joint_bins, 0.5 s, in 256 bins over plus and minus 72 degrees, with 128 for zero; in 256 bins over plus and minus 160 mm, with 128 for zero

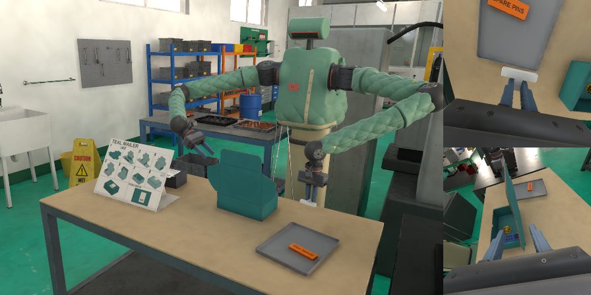R joints 65 59 -79 99 128 -51 -70, 764 -228 266, 1 83 -56, 100 -4 -4, 50. L joints 89 48 -115 104 81 -65 49, 738 259 148, 1 1 -100, -17 -99 -1, 14. Torso joints 851. Base. Camera 2020 575 745, -83 -48 -29, -51 86 2

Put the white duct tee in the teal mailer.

128 128 128 128 128 128 128 116 125 112 131 136 122 124 163 0 129 128 128 128
